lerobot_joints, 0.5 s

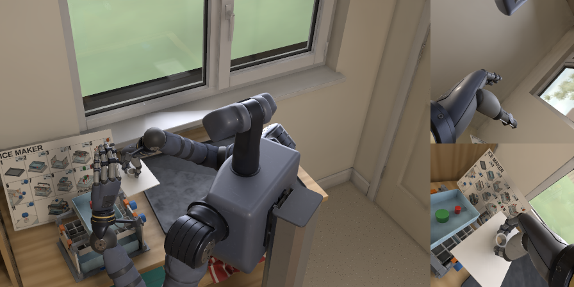R joints 41 18 -41 114 13 -108 51, 531 -95 266, 0 1 -100, 99 -13 0, 28, tips 15 24 124, 24 66 126, 6 68 125, -10 42 56, -22 42 51. L joints 1 14 7 138 -26 30 51, 393 168 589, 73 -49 47, 55 4 -83, 96, tips 15 12 123, 21 -106 124, 4 -106 125, -13 -107 122, -28 -104 102. Torso joints 813. Base. Camera -402 930 1532, 39 -66 -64, -85 -53 3
{"right_j1.pos": 40.6, "right_j2.pos": 17.5, "right_j3.pos": -41.0, "right_j4.pos": 114.4, "right_j5.pos": 13.2, "right_j6.pos": -107.9, "right_j7.pos": 51.4, "right_grip.pos": 29, "right_thumb_x.pos": 15.2, "right_thumb_y.pos": 24.2, "right_thumb_z.pos": 124.4, "right_index_x.pos": 23.5, "right_index_y.pos": 66.4, "right_index_z.pos": 125.8, "right_middle_x.pos": 5.8, "right_middle_y.pos": 67.6, "right_middle_z.pos": 124.8, "right_ring_x.pos": -9.9, "right_ring_y.pos": 42.3, "right_ring_z.pos": 56.0, "right_little_x.pos": -21.9, "right_little_y.pos": 41.7, "right_little_z.pos": 51.1, "left_j1.pos": 1.3, "left_j2.pos": 14.1, "left_j3.pos": 6.8, "left_j4.pos": 137.8, "left_j5.pos": -26.4, "left_j6.pos": 30.2, "left_j7.pos": 51.2, "left_grip.pos": 100, "left_thumb_x.pos": 15.1, "left_thumb_y.pos": 12.0, "left_thumb_z.pos": 123.1, "left_index_x.pos": 21.1, "left_index_y.pos": -105.7, "left_index_z.pos": 124.2, "left_middle_x.pos": 4.0, "left_middle_y.pos": -106.2, "left_middle_z.pos": 125.3, "left_ring_x.pos": -12.5, "left_ring_y.pos": -106.9, "left_ring_z.pos": 121.6, "left_little_x.pos": -28.1, "left_little_y.pos": -104.4, "left_little_z.pos": 102.2, "t1.pos": 813.3, "forward.pos": 0.0, "left.pos": 0.0, "turn_left.pos": 0.0}

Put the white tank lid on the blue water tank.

{"right_j1.pos": 57.1, "right_j2.pos": 6.5, "right_j3.pos": -59.4, "right_j4.pos": 96.6, "right_j5.pos": 19.2, "right_j6.pos": -103.7, "right_j7.pos": 67.0, "right_grip.pos": 14, "right_thumb_x.pos": 17.7, "right_thumb_y.pos": 44.0, "right_thumb_z.pos": 119.4, "right_index_x.pos": 22.0, "right_index_y.pos": 55.3, "right_index_z.pos": 122.9, "right_middle_x.pos": 5.4, "right_middle_y.pos": 60.1, "right_middle_z.pos": 122.0, "right_ring_x.pos": -10.0, "right_ring_y.pos": 42.5, "right_ring_z.pos": 55.8, "right_little_x.pos": -21.5, "right_little_y.pos": 41.6, "right_little_z.pos": 51.5, "left_j1.pos": 1.4, "left_j2.pos": 14.2, "left_j3.pos": 6.9, "left_j4.pos": 137.9, "left_j5.pos": -26.3, "left_j6.pos": 30.0, "left_j7.pos": 51.4, "left_grip.pos": 100, "left_thumb_x.pos": 15.1, "left_thumb_y.pos": 12.0, "left_thumb_z.pos": 123.1, "left_index_x.pos": 21.1, "left_index_y.pos": -105.7, "left_index_z.pos": 124.2, "left_middle_x.pos": 4.0, "left_middle_y.pos": -106.2, "left_middle_z.pos": 125.3, "left_ring_x.pos": -12.5, "left_ring_y.pos": -106.9, "left_ring_z.pos": 121.5, "left_little_x.pos": -28.1, "left_little_y.pos": -104.4, "left_little_z.pos": 102.2, "t1.pos": 812.1, "forward.pos": -0.1, "left.pos": -0.2, "turn_left.pos": 0.0}
